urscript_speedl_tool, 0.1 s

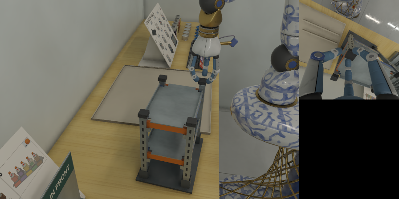R 178 456 830, 0 100 3, -31 3 -95, 30, tips 0 -28 146, 19 7 150, -19 8 150. Base. Camera 749, 0 55 84, 100 0 0

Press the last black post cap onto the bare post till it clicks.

speedl(in_tool([-0.002, 0.001, 0.024, 0.00, 0.00, 0.00]), a=5)
rq_move(228)
set_thumb([0.000, 0.000, 0.000])
set_index([0.000, 0.000, 0.000])
set_middle([0.000, 0.000, 0.000])
set_base([0.000, 0.000, 0.00])
